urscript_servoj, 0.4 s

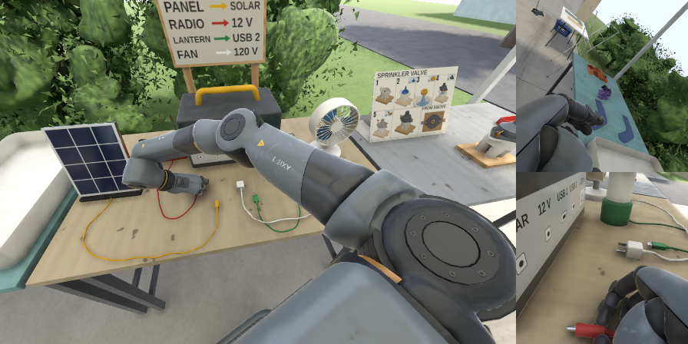R joints 90 14 -108 45 -94 95 1, 618 -82 -2, 42 -19 -89, -54 -84 -7, 2, tips 18 31 106, 25 54 108, 6 44 72, -13 40 65. L joints -40 38 96 125 -85 74 -104, 267 519 418, 90 -36 -25, -34 -93 15, 96, tips 17 13 122, 29 -106 123, 6 -107 125, -18 -107 121. Torso joints 584. Base. Head -32 46. Camera 117 -42 540, 59 -37 -72, -53 -85 0
servoj([1.5771, 0.2439, -1.8806, 0.7906, -1.6323, 1.6582, 0.0153]) # right
rq_move(251) # right
set_thumb([0.018, 0.031, 0.106]) # right
set_index([0.025, 0.054, 0.108]) # right
set_middle([0.006, 0.044, 0.072]) # right
set_ring([-0.013, 0.040, 0.065]) # right
servoj([-0.6939, 0.6611, 1.6678, 2.1734, -1.4773, 1.2903, -1.8074]) # left
rq_move(0) # left
set_thumb([0.017, 0.013, 0.122]) # left
set_index([0.029, -0.106, 0.123]) # left
set_middle([0.006, -0.107, 0.125]) # left
set_ring([-0.018, -0.107, 0.121]) # left
set_torso([0.584])
set_base([0.000, 0.000, 0.0000])
set_head([-0.5557, 0.8077])

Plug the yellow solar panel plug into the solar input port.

servoj([1.5806, 0.1238, -1.8672, 0.6083, -1.6251, 1.6966, -0.0581]) # right
rq_move(255) # right
set_thumb([0.018, 0.038, 0.105]) # right
set_index([0.024, 0.048, 0.106]) # right
set_middle([0.006, 0.044, 0.068]) # right
set_ring([-0.013, 0.040, 0.060]) # right
servoj([-0.6937, 0.6614, 1.6673, 2.1715, -1.4770, 1.2903, -1.8087]) # left
set_base([0.000, 0.000, -0.0006])
